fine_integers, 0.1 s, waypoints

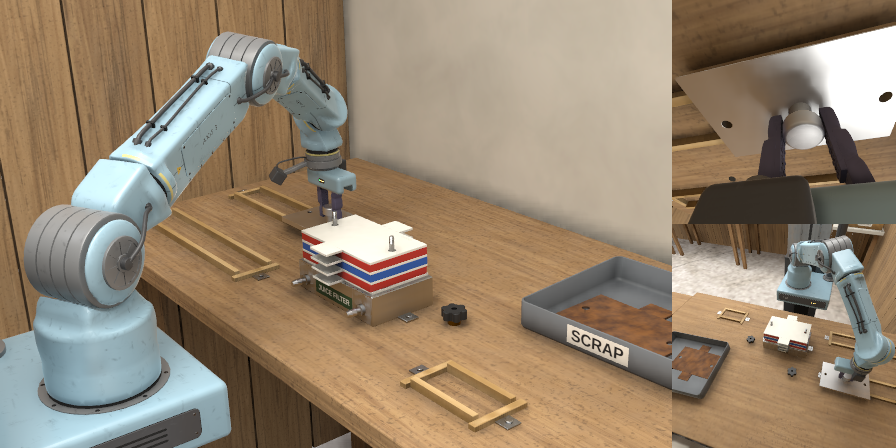R 638 342 43, 1 0 -100, 1 -100 0, 31. Base. Camera -273 -1059 634, 52 78 -35, 82 -57 -5
63770,34222,4344,31397,146,85,3101,0,0,0

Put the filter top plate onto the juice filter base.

63712,33916,6772,31379,92,-1,40,18,-68,-8
